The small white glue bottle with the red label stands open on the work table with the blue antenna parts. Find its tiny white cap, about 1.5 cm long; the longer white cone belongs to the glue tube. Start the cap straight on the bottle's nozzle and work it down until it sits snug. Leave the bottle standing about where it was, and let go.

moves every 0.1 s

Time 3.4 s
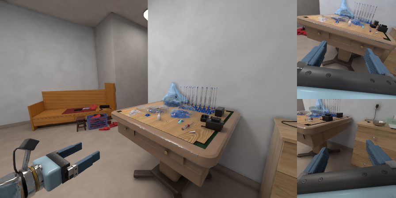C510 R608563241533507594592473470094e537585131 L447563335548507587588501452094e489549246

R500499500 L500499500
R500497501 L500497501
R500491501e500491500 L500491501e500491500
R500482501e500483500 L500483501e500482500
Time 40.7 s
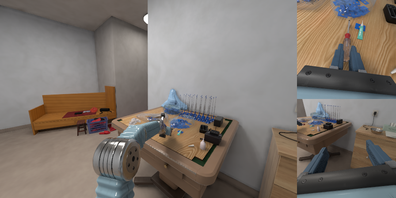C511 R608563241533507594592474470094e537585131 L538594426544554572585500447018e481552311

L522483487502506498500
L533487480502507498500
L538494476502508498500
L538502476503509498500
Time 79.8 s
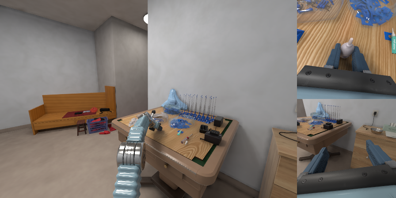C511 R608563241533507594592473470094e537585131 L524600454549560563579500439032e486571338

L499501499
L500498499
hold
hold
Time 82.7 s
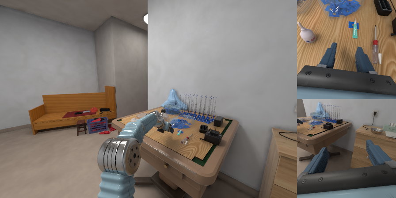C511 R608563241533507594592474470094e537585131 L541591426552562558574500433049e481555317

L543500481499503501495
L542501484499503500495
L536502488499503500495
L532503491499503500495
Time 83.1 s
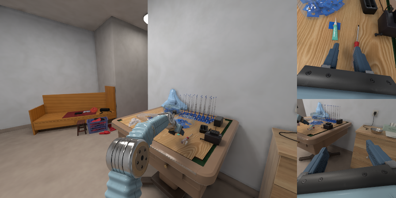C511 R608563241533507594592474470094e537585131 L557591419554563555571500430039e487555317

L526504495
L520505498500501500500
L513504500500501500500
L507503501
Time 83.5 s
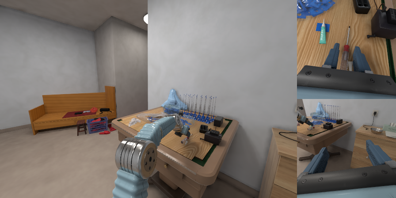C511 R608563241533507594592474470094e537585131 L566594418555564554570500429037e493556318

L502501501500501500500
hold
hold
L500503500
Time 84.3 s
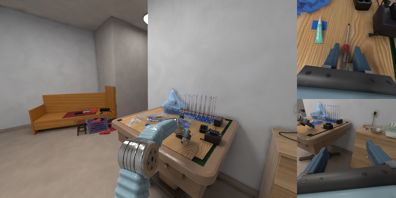C511 R608563241533507594592474470094e537585131 L568599419555564553569500428037e494557320

L500507501
hold
hold
hold
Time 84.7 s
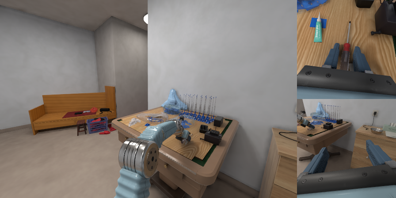C511 R608563241533507594592474470094e537585131 L568602420555564553569500428037e494558320

L499498499500500500494
hold
L500499499500500500494
L500499500
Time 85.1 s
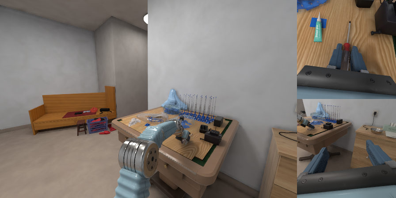C511 R608563241533507594592474470094e537585131 L568602419555564553569500428025e494557320

L500499500500500500494
L499498500
L499498499500500500494
hold
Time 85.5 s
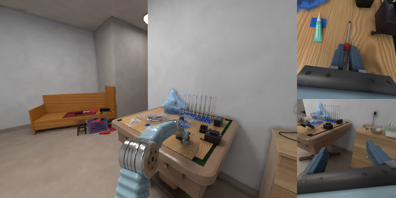C511 R608563241533507594592474470094e537585131 L568602419555564553569500428019e494558320

L499498499500500500494
hold
hold
L500498500
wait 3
L498497500
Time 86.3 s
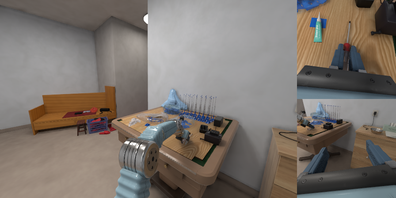C511 R608563241533507594592474470094e537585131 L568602420555564553569500428019e494558320

L497496501
L495496504
L493497506
L492499507
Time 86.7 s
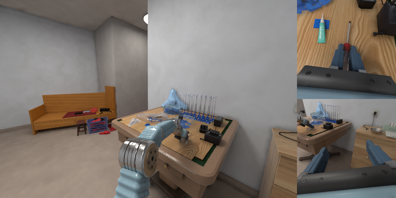C511 R608563241533507594592474470094e537585131 L566601421555565553569500428019e494558321

L492499507
L494499505
L496500503500500500512
hold
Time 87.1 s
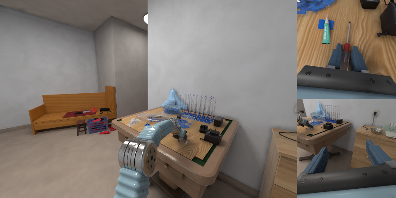C511 R608563241533507594592474470094e537585131 L564602423555565553569500428031e493559322

hold
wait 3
L499494500500498500500
L499489499500497500497
L500482495500496500500
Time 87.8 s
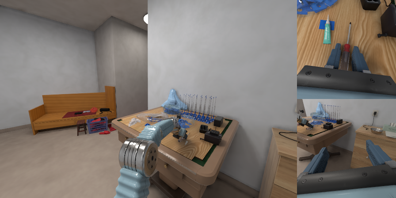C511 R608563241533507594592474470094e537585131 L564600423554565554571500429029e494558322

L500479491500495500497
L502484482501494499500
L503492475501494500500
L503498475500495500500
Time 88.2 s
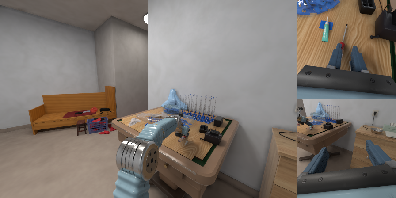C511 R608563241533507594592474470094e537585131 L565595417550564558576500435026e493554315

L502500479499496500500e502491481
L501500486500497500500e505494485
L501499490500498500500e505496489
hold
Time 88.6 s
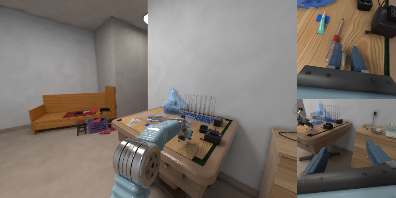C511 R608563241533507594592474470094e537585131 L566595411548564560579500438026e494552309

hold
hold
hold
L499503500500499500497
L500508501500498500496
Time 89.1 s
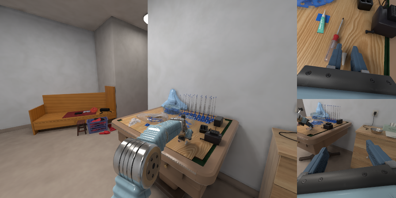C511 R608563241533507594592474470094e537585131 L566595411547564560579500439023e494552309

L500513502500497501500
L500514501500497501500
L499511500
L499505500500498500500
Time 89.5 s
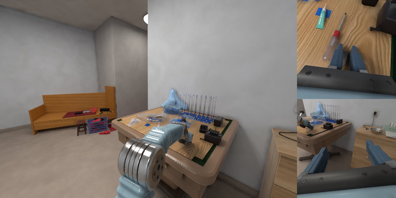C511 R608563241533507594592474470094e537585131 L566601411544565562581501441022e497552308

L499501500
hold
hold
L499498500500500500495
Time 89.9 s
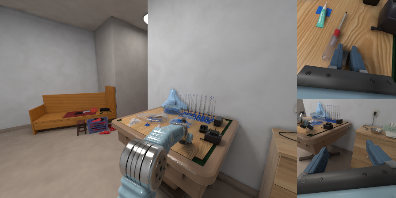C511 R608563241533507594592474470094e537585131 L566602412544565563582500443022e498552308

hold
hold
hold
L499499499500500500496
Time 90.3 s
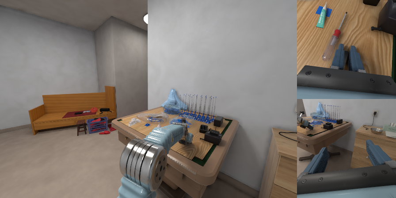C511 R608563241533507594592474470094e537585131 L566602412544565562582500443013e498552308

hold
L499498499500500500497
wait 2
L500497500500500500496
L500495500500501500509e502499498
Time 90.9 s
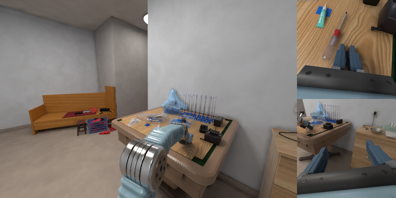C511 R608563241533507594592474470094e537585131 L566602412543565562582500442013e498552308

L500495499500504500490e498499500
L501496498500507499500e493500504
L502498497500511499500
L503498495500513500500
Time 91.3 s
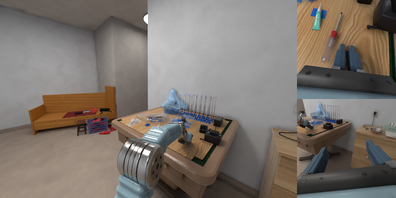C511 R608563241533507594592474470094e537585131 L567601411550565557575500434012e496552309

L503497494500515500500
L503497495500511500500
L500497498500505499500
hold
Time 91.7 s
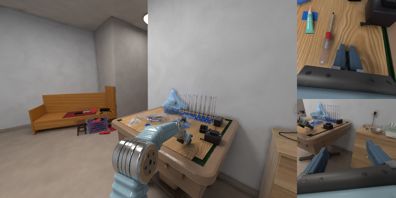C511 R608563241533507594592474470094e537585131 L568601410557565551566500425012e492553312

hold
L500498498500504500500
L501498497500508500500
L503498496500511500500
